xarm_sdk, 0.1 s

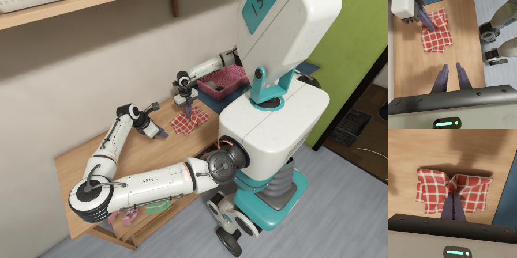R 509 -3 42, 0 0 -100, -13 -99 0, 3. L 423 218 141, 11 -43 -89, -99 3 -14, 24. Base. Camera -118 419 773, 54 -38 -75, -66 -75 -9
right.set_servo_cartesian([509.1, -3.0, 41.7, 179.9, -0.1, -7.7])
right.set_gripper_position(17)
left.set_servo_cartesian([422.5, 218.3, 140.9, -171.0, -25.1, -95.6])
left.set_gripper_position(162)
base.move(0.0, 0.0, 0.0)

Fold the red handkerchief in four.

right.set_servo_cartesian([509.1, -3.1, 46.1, 179.8, -0.1, -7.7])
right.set_gripper_position(0)
left.set_servo_cartesian([422.6, 218.3, 140.7, -171.0, -25.1, -95.6])
